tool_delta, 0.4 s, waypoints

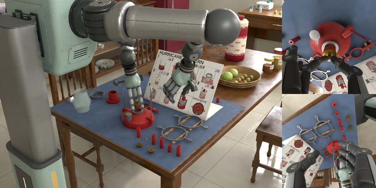R 138 595 1192, -18 93 33, -88 0 -47, 49, tips 0 -34 145, 23 32 147, 0 33 146, -23 33 147. L -41 726 1403, 15 99 0, -7 1 100, 5, tips 0 13 144, 23 -85 142, 0 -10 145, -23 -78 145. Base. Camera 863, -1 44 90, 100 3 0

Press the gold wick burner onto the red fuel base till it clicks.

R500500500500500500501t500499500i500500500m500501500r500499500 L498501500501500500495t500489496i500500500m500516493r500500500 B500500500
